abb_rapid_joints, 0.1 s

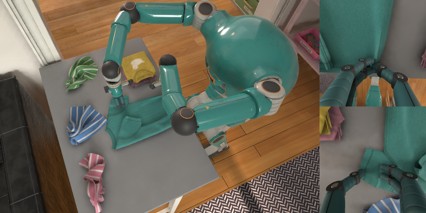R joints 116 56 -80 89 91 -84 -30, 577 -128 718, 0 -1 -100, 0 100 -1, 34, tips 0 -27 146, 12 24 146, -12 24 146. L joints 129 30 -87 113 -88 79 20, 357 -68 718, 0 0 -100, 0 -100 0, 0, tips 0 8 146, 12 -5 147, -12 -2 146. Torso joints 274. Base. Camera 662 507 1740, -21 -45 -87, -91 41 2
T_ROB_R: MoveAbsJ [116.5,55.7,-79.5,89.5,91.5,-84.3,-29.9], vmax, fine, tool0;
T_ROB_R: g_MoveTo 33.7;
T_ROB_R: Set_thumb [0.0,-26.5,145.7];
T_ROB_R: Set_index [11.5,24.3,146.3];
T_ROB_R: Set_middle [-11.5,24.4,146.3];
T_ROB_L: MoveAbsJ [128.9,30.3,-86.8,112.9,-87.8,78.7,20.2], vmax, fine, tool0;
T_ROB_L: g_MoveTo 0.0;
T_ROB_L: Set_thumb [0.0,7.6,145.9];
T_ROB_L: Set_index [11.5,-4.8,146.8];
T_ROB_L: Set_middle [-11.5,-1.7,145.8];
Set_torso [274.3];
Set_base [0.0,0.0,0.0];

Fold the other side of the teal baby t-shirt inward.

T_ROB_R: MoveAbsJ [116.4,55.4,-79.6,89.2,91.4,-84.3,-29.9], vmax, fine, tool0;
T_ROB_R: g_MoveTo 25.0;
T_ROB_R: Set_thumb [0.0,-20.5,144.7];
T_ROB_R: Set_index [11.5,20.3,146.3];
T_ROB_R: Set_middle [-11.5,20.4,146.3];
T_ROB_L: MoveAbsJ [128.8,30.2,-86.9,112.8,-87.8,78.6,20.1], vmax, fine, tool0;
T_ROB_L: Set_thumb [0.0,-19.1,129.6];
T_ROB_L: Set_index [11.5,16.0,136.1];
T_ROB_L: Set_middle [-11.5,16.0,135.6];
Set_base [-0.3,0.2,0.0];
